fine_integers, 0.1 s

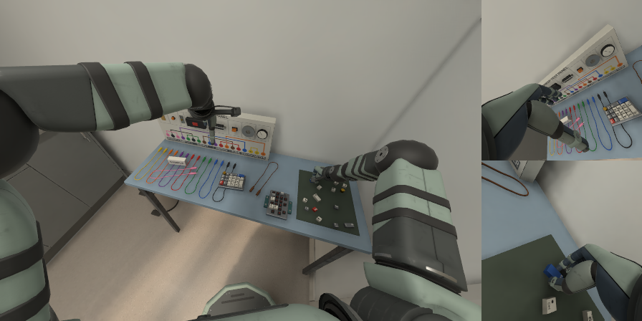R 567 -447 18, 1 1 -100, 98 -19 1, 6, tips 13 25 105, 13 52 106, 6 37 62, -9 34 55. L 571 26 360, 0 0 -100, -100 0 0, 81, tips 13 10 103, 18 -89 104, 3 -89 105, -11 -90 102. Base. Camera 134 -12 685, 67 -9 -73, -13 -99 0
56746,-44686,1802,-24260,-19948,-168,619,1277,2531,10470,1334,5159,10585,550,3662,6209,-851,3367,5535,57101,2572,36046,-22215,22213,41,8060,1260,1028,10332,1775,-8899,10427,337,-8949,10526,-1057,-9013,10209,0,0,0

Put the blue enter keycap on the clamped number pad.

56750,-44726,1884,-24256,-19947,-166,0,1278,2845,10401,1333,4660,10436,549,3662,6064,-851,3367,5440,57100,2563,36044,-22217,22214,25,8060,1259,1028,10332,1776,-8899,10427,337,-8949,10526,-1057,-9013,10209,1,-2,0
